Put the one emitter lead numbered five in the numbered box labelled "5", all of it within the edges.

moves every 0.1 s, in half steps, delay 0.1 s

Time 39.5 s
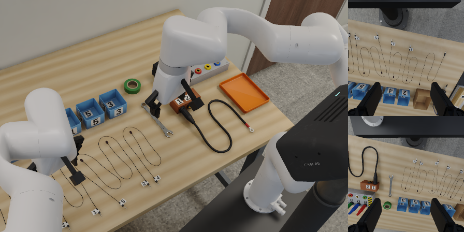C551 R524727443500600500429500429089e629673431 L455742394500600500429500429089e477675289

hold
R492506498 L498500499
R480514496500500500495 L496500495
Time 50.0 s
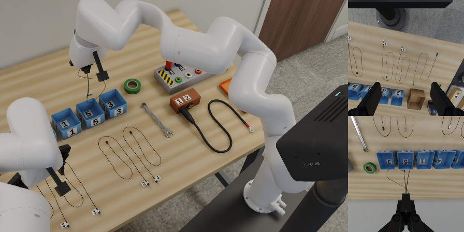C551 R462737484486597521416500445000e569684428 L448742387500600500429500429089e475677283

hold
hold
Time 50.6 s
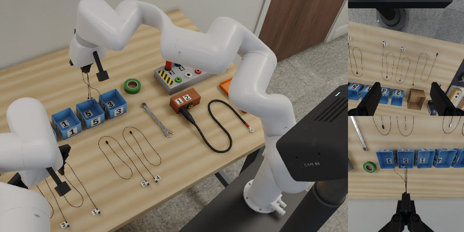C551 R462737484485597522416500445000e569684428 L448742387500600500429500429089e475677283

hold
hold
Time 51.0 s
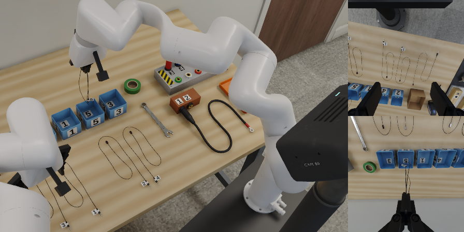C551 R462737484485597522416500445000e569684428 L448742387500600500429500429089e475677283

hold
hold
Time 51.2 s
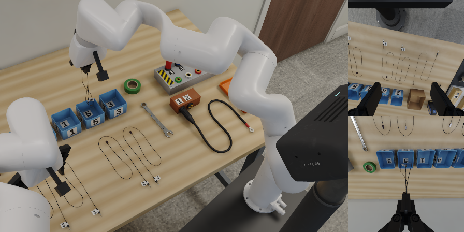C551 R462737484485597522416500445000e569684428 L448742387500600500429500429089e475677283

hold
hold
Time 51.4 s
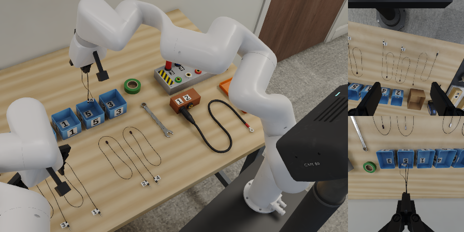C551 R462737484485597522416500445000e569684428 L448742387500600500429500429089e475677283

hold
hold
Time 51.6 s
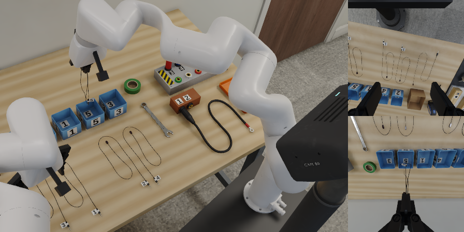C551 R462737484485597522416500445000e569684428 L448742387500600500429500429089e475677283

hold
hold
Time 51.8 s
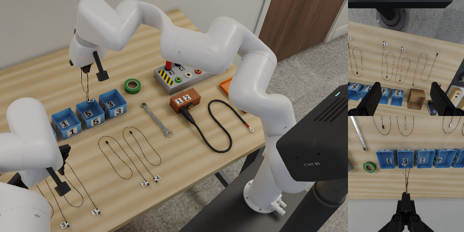C551 R462737484485597522416500445000e569684428 L448742387500600500429500429089e475677283

hold
hold
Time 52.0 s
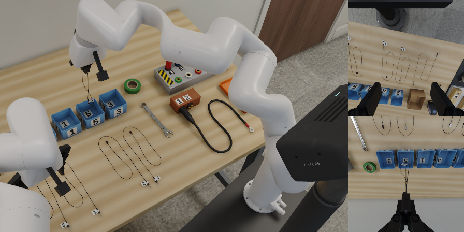C551 R462737484485597522416500445000e569684428 L448742387500600500429500429089e475677283

hold
hold
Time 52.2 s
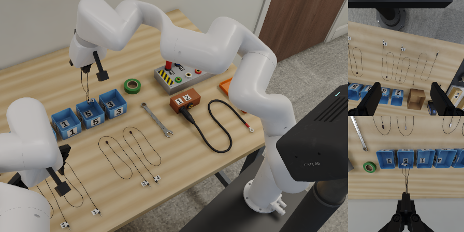C551 R462737484485597522416500445000e569684428 L448742387500600500429500429089e475677283

hold
hold
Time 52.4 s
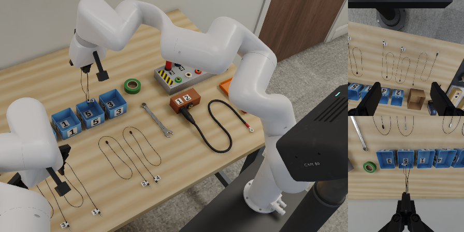C551 R462737484485597522416500445000e569684428 L448742387500600500429500429089e475677283

hold
hold
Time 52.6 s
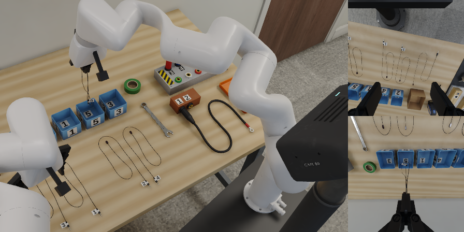C551 R462737484485597522416500445000e569684428 L448742387500600500429500429089e475677283

hold
hold
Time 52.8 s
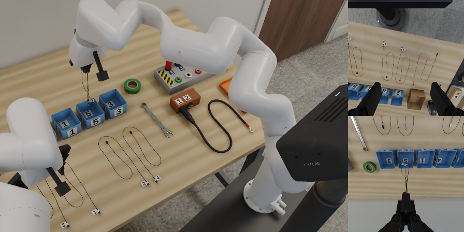C551 R462737484485597522416500445000e569684428 L448742387500600500429500429089e475677283

hold
hold
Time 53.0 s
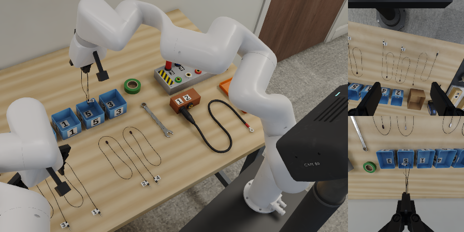C551 R462737484485597522416500445000e569684428 L448742387500600500429500429089e475677283

hold
hold
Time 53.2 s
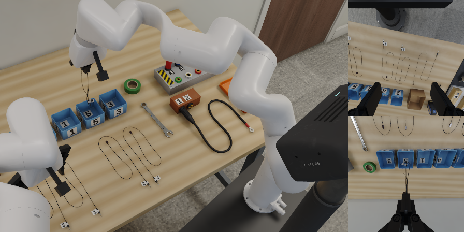C551 R462737484485597522416500445000e569684428 L448742387500600500429500429089e475677283

hold
hold
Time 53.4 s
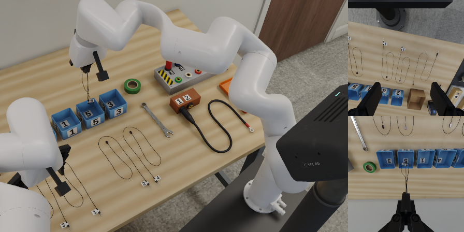C551 R462737484485597522416500445000e569684428 L448742387500600500429500429089e475677283

hold
hold
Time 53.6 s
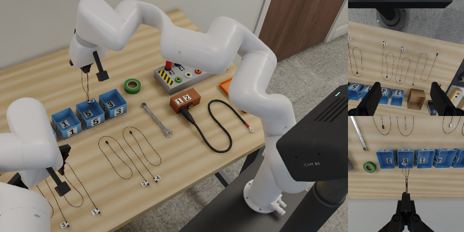C551 R462737484485597522416500445000e569684428 L448742387500600500429500429089e475677283

hold
R504504493496514498500
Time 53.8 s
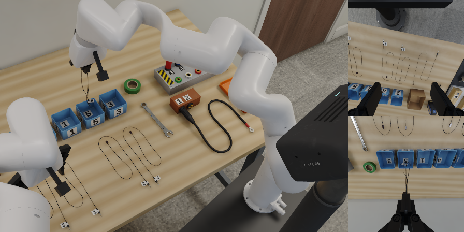C551 R462737484485597522416500445000e569684428 L448742387500600500429500429089e475677283

R508510486493528496500
R511522483489536494500
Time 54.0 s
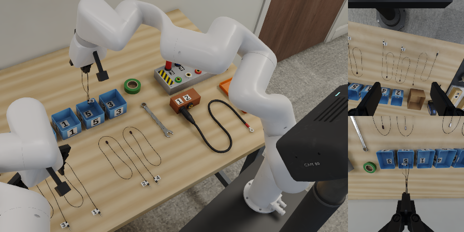C551 R463737484486597521415500447000e569684428 L448742387500600500429500429089e475677283

R514534492489536494500
R515544501487538495500
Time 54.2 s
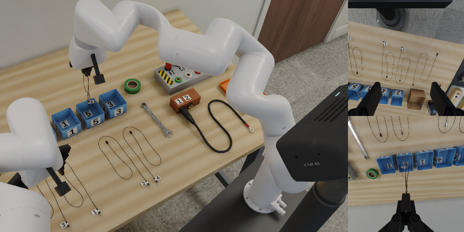C551 R464740482492598519408500460000e567686427 L448742387500600500429500429089e475677283

R512554507487536495500
R510560508486538497500
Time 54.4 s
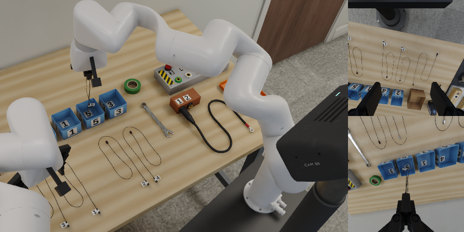C551 R465744482495599516404500472000e565687428 L448742387500600500429500429089e475677283

R505562507488540498500
R503564506489542499500
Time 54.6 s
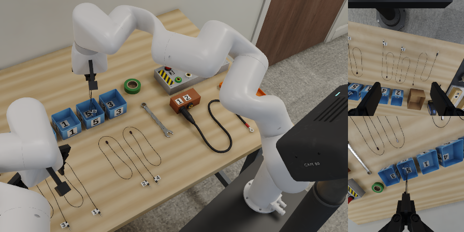C551 R466750483498599512401500485000e563689429 L448742387500600500429500429089e475677283

R501566503489542499500e479520500
R499564497490542501500e481516497
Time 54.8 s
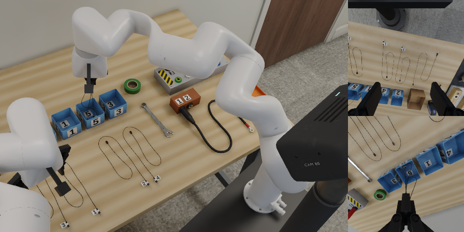C551 R466756483500600508400500499000e561691430 L448742387500600500429500429089e475677283

R498564495492542502500
R498560492494542503500
